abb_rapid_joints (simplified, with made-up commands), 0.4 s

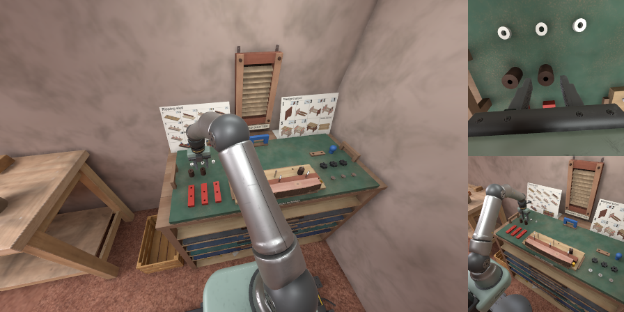R joints -17 46 4 80 -4 54 22, 618 198 88, 0 0 -100, -1 -100 0, 46. Torso joints 572. Base. Camera 14 135 718, 71 -14 -69, -19 -98 0
MoveAbsJ [-16.6,45.5,3.8,80.5,-3.6,54.2,21.8], v10, fine, tool0;
g_MoveTo 45.7;
Set_torso [571.8];
Set_base [0.0,0.0,0.0];

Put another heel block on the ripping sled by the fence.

MoveAbsJ [-16.8,48.2,3.6,81.2,-3.7,50.7,21.9], v100, fine, tool0;
Set_base [0.0,-0.1,0.0];
